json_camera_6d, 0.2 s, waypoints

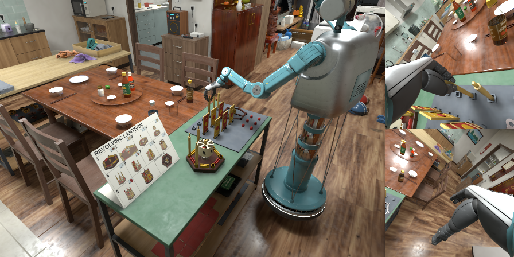R 587 -775 1583, 1 83 55, -62 -43 66, 96, tips 15 -12 123, 21 106 124, 4 106 125. L 121 -207 1701, -3 83 55, 100 -1 7, 5, tips 16 -40 125, 21 -60 126, 4 -60 126. Base. Camera 927, 0 -83 -55
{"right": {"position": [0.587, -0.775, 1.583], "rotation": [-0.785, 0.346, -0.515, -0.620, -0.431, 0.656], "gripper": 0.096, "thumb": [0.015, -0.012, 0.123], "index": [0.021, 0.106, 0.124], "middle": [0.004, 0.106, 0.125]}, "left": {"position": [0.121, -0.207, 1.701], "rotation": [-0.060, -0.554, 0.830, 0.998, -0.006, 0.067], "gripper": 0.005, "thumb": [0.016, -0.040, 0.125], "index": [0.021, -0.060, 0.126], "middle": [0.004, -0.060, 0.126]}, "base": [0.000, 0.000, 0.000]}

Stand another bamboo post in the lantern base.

{"right": {"position": [0.587, -0.775, 1.583], "rotation": [-0.785, 0.346, -0.515, -0.620, -0.431, 0.656], "gripper": 0.096, "thumb": [0.015, -0.012, 0.123], "index": [0.021, 0.106, 0.124], "middle": [0.004, 0.106, 0.125]}, "left": {"position": [0.121, -0.239, 1.678], "rotation": [-0.064, -0.554, 0.830, 0.997, -0.008, 0.071], "gripper": 0.000, "thumb": [0.015, -0.048, 0.122], "index": [0.021, -0.056, 0.125], "middle": [0.005, -0.056, 0.125]}, "base": [0.000, 0.000, 0.000]}
